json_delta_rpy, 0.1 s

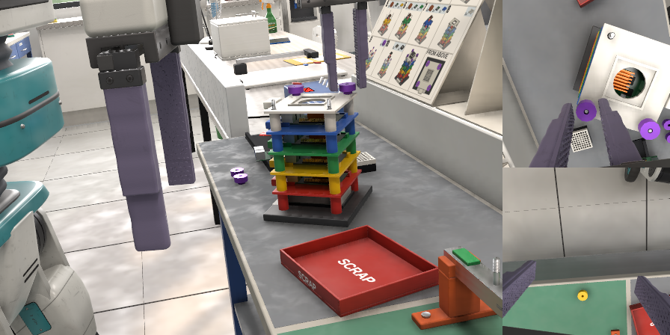R 403 -429 208, 0 0 -100, 0 100 0, 128. L 599 68 195, 0 0 -100, -100 -8 0, 33. Base. Camera 510 -901 379, -7 95 -30, 99 4 -11

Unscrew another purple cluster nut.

{"left": {"position": {"x": -0.1, "y": -0.2, "z": 0.4}, "rotation": {"roll": 0.0, "pitch": 0.0, "yaw": -12.7}}}
